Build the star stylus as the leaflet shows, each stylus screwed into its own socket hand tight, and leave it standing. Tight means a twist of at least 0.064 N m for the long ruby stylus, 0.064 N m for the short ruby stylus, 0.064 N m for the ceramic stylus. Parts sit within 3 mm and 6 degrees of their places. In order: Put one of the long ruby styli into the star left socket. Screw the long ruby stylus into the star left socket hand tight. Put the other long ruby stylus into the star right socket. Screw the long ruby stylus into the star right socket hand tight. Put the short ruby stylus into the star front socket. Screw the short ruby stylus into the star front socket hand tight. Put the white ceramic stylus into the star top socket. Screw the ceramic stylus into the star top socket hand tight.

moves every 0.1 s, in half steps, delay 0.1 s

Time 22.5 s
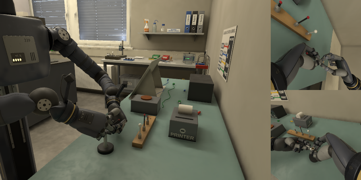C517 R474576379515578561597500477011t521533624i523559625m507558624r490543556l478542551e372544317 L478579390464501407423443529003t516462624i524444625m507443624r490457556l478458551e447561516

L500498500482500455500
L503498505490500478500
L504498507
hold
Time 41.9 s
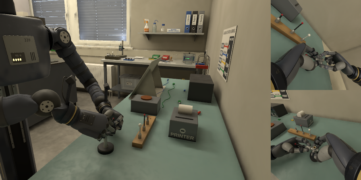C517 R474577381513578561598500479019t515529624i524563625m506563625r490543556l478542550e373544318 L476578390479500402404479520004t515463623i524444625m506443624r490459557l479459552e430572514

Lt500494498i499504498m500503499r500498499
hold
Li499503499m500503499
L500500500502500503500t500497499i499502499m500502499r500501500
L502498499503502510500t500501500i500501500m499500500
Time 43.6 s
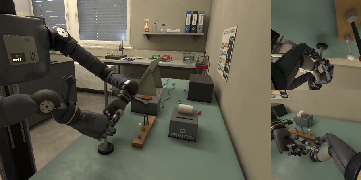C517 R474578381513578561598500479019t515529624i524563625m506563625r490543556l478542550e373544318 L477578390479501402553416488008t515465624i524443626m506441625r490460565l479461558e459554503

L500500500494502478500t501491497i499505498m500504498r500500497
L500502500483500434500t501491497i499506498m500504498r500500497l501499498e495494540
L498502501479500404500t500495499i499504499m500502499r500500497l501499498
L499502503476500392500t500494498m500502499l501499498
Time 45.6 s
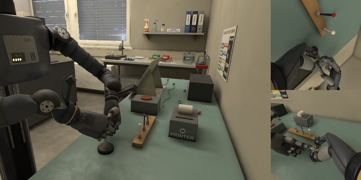C517 R474578381513578561598500479019t516529624i523563625m506563625r490543556l478542550e373544318 L477578390480500402484401503007t515464624i524441625m506441625r491459557l478460552e453556513

Rt500514496 L502500499525502605500t501501501i500499501m500504501r499501509l501501508
L502500499519502588500t500502501i500499500m500503501
L500500500514502558500m500504501
L502498499506500522500t500496499i499503499m500500499
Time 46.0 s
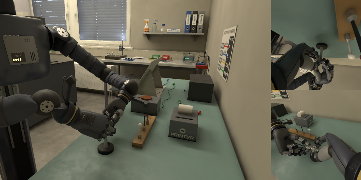C517 R474578381513578561598500479019t515529624i523563625m506563625r490543556l478542550e373544318 L477578390479500402552416488008t515466624i524440625m506445625r490460565l479461559e458555503

L502500499495500482500t501491497i499505499m500502498r500499498l500500498
L500502500485500437500t501489496i499506498m499503497r500500497
L499502503480500406500t501492497
L499502503475500395500t501491498i499506499r500500497l501500497e481498556
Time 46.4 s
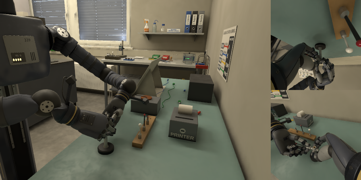C517 R474578381513578561598500479019t515530624i523564625m506563625r490543556l478542550e373544318 L477578389478501402528404493004t515463623i524442625m506445624r490460564l479461558e458555504

L501500502473500391500t501490497i499506498r500500497
L501500502473500391500t501488496i499507498m500503499
L500500500474500393500r500500497l500500498
L500498500475500395500i498508498m500504499l500500498
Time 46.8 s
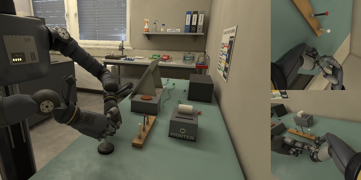C517 R474578381513578561598500479019t515530624i523564625m506563625r490543556l478542550e373544318 L476578390478500402449415511003t515462623i524442625m506446624r490460561l479461555e452557515

L500498500476498399500i498508497r500499497l500500498
L500500500478498416500
R498502501500498500500 L499500503483498436500i498509497r500499498l500499498
L501500502491498464500
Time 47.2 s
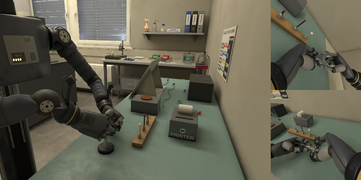C517 R474577381513578561598500479019t515530624i523564625m506563625r490543556l478542550e373544318 L476579390478501403407470521002t515462623i524442625m505446624r490459558l479461553e436569516

R499502498
Lt501489496r500499499l500499499
hold
L500498500499502503500t501492498i499506498m500503499
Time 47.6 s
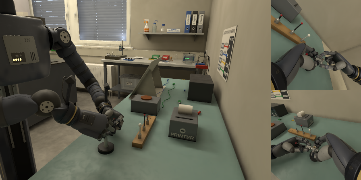C517 R474577381513578561598499480019t516530624i523564625m506563625r490543556l478542550e373544318 L476579390479501402404480521002t515462623i524442626m505446624r490459557l478459551e431572514

L502498499501504506500t500498500i500502500m500501500
L504498500506506519500t500501500i500499500m500499500r500501501l500501501
L504498500515504556500t500502500i500498500m500497500
L503498498524500588500m500498500
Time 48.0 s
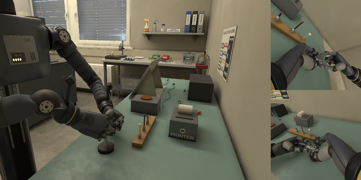C517 R474577381513578561598499479019t516530624i523564625m506563625r490543556l478542550e373543318 L477578389475501403408467523005t514464624i524442626m505446625r490459557l478459551e435569515

L502498499527500597500e599416502
L500500500527500597500t501499499i500499500
R500502500t499514496i500494499 L501502502529500596500e557450479
L500500500529502596500t501498499m500501499e533480468
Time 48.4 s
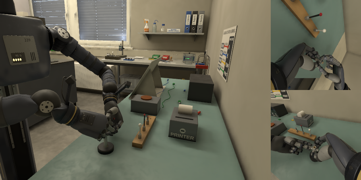C517 R474577381513578561598500479019t516530624i523564625m506563625r490543556l478542550e372544318 L477578389477500403454412511009t514466624i524440626m505443625r490459557l478460552e454554516

L499500498526502600500
L499500498527500606500m500502499
L500498500528500599500t501502501i499506500m501500500r500501509l501501508
L500498500523502581500t500503501
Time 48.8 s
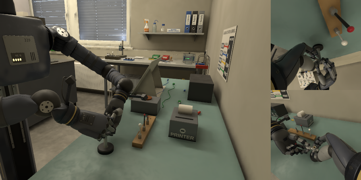C517 R474577381513578561598500479019t515530624i524563625m506563625r490543556l478542550e373544318 L477578390476501403529405492009t515465623i524440626m505442625r490459557l478460552e460551508

L501498497512502550500i500507500
L499498498503500517500t500498500i500503499m500502500
L498498501493500474500t501492498i499504497m500504498r500499498l500500499
L500500500482502430500t501487496i498506496m500507497r500500497l500500497
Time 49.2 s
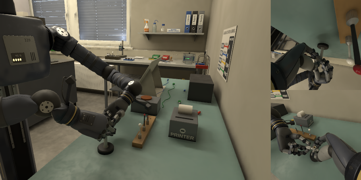C517 R474577380513578561598500479019t515530624i524563625m506563625r490543556l478542550e373544317 L477578389476501403553417486008t515466624i525444626m506442626r490460566l479461560e462551501

L500500500475502402500t501488496i498507497l501500497
L501500502472500392500i498507498r500500497l501499497
L499500503471500395500m499506498r500500497
L498498501471502399500l500500498
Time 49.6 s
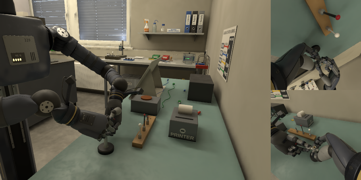C517 R474577381513578561598500479019t515530624i524564626m506564625r490543556l478542550e373544318 L477578389475501403483402503004t515463623i524445625m507443625r491460562l479460556e459551511

L500498500473502398500t501489496i499507497r500500497l500500498e436554524
L500500500471500395500l500500498
L500500500471498399500
Rt501514496 L500500500476498417500i498506498r499499498l500499498
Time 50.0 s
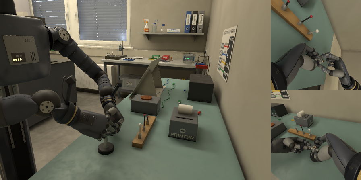C517 R474577381513578561598500479019t515530624i524564626m506564625r490543556l478542550e373544318 L477578389474501403419445521003t516463623i524446625m506443625r491460559l479460554e446561517

L500500500485498444500t500493498i499503499m500504498r500500499l500500499
L500500500493500479500t500499500i500501500m500501500r500500501l500500501
L502500499504500519500t500501500i500499500m500499500
L502500499515498563500m500498500r500500501
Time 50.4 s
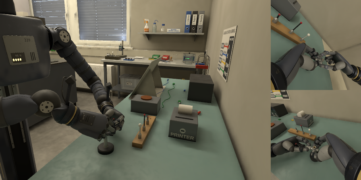C517 R474577381513578561598500479019t515530624i524564626m506564625r490543556l478542550e373544318 L477578389475501403406475524004t515464624i524446625m505443625r491460559l479460553e435569515

L502500499524498592500e580438508
L500500500528500603500i500499500
L501502502532500606500m500501500
L501502502531500609500
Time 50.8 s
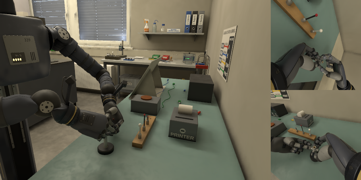C517 R474578381513578561598500480019t515530624i524564625m506564625r490543556l478542550e372543318 L477578389476500403444418514007t515465624i524445625m505440625r491460559l479460554e449558516

L500500500532500610500
L500500500530502611500
L500500500527502606500t500502501i500504501m501500500r499500507l500501506
L499498498524502588500
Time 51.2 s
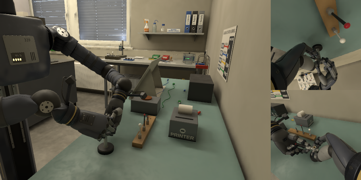C517 R474578381513578561598500480019t515530624i524564625m506564625r490543556l478542550e372543318 L477578390476501403523403493007t515465624i524444625m505441625r491460560l479460554e459551508

L499498498516500562500t500498500i499501499m501502499l500501504
L499498498507500526500t501491498i498502498m500505498r500499499l501500499
L500498500498502488500t501486496i498504497m499508497r500500497
L498498501484502443500t501490496m499507497l501499497
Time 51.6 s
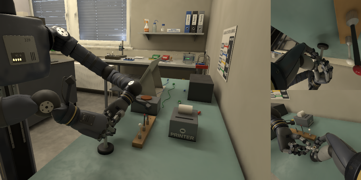C517 R474577380513578561598500480019t515530624i524563625m506564625r490543556l478542550e372543318 L477578389475501403554417485005t516463624i524445625m507441625r490460565l479461558e462552501

L498500501474502409500t500496498i499504498m500505498r500500497
L499500503471500395500t499493498i499506498m500506498r500500497l501500498
L499500503472500392500t499491497i499506498m500506498l500500498
L498500501472500392500t499488497i499506498m500507498r500500497l500500498
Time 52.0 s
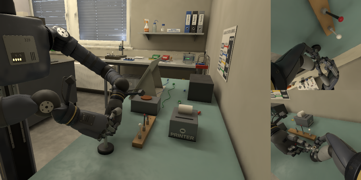C517 R474577381513578561598500480019t515530624i524564626m506564625r490543556l478542550e373543318 L477578389475501403490401501004t516463624i524446625m506443625r490460561l479460556e459552510

L498500501470502393500t500488496l500500498e439550530
L500500500470502393500r500499497l500499498
L500500500471500395500t499488496m500507497l500499498
L500500500475498411500r500499498l500499498
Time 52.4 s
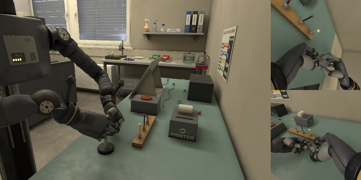C517 R474577381513578561598500479019t515530624i524564626m506564625r490543556l478542550e373544318 L477578389474501403422441520003t516463624i524447625m506443625r490460558l478460553e447561516

L498502501482498435500
L498502501490500466500
L500502500497500490500r500499499l500499499
Lt499490496i499503499m500506497
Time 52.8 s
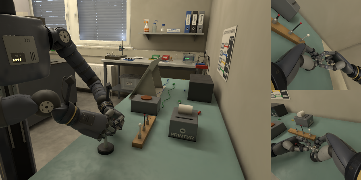C517 R474578381513578561598500479019t515530624i524564626m506564625r490543556l478542550e373544318 L476578389475502403405479524003t516463624i524447625m506443625r490459557l478459551e435570515

Lt498492497i499502499m500505498r500498499
Rt502514496 L500500500499498503500t499494498m500503498r500499500
L499500498499496507500t500498500i500501500m500501500r500501500
L497500499502494520500t500501500i500499500m500499500
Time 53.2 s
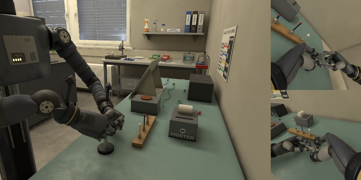C517 R474578381513578561598500479019t516530624i524564626m506563625r490543556l478542550e373544318 L477578389476501403405478523004t516463624i524446625m507443625r490458556l478458551e434570515

L499500498512496555500t500502500i500498500m500498500
L501500497522500589500i500498500m500498500
L502500499526500604500
L500500500528500611500i500499500e581440489
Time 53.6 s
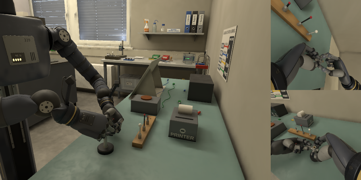C517 R474578381513578561598499480019t516530624i524564626m506563625r490543556l478542550e372544318 L477578389478500402427434516008t516466624i524444625m507440625r490459556l478458551e439567515

L498500501528502611500t500499500
L501500502528502611500
L502500499528502611500
L502498499526502607500t499500500i500499500m500506500r500501510l501503509
